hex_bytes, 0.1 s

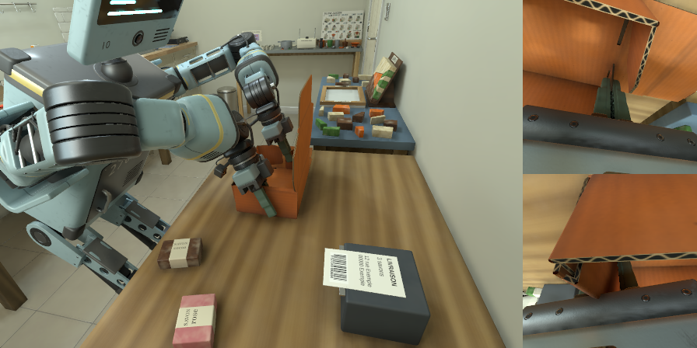R 5 414 538, 43 86 -26, 24 17 95, 21. L 65 393 756, 39 92 -10, 25 0 97, 2. Base. Camera 438, -3 51 86, 100 5 0

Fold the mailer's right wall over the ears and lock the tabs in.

7CA7F67A1800800800CF2800800800800800800FFF800800800
